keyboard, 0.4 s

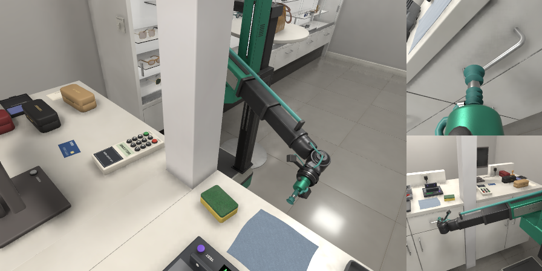R 300 628 512, -65 26 -72, -56 47 68, 40. Camera 1507, 3 60 80, 100 -4 0

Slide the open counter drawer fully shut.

esc
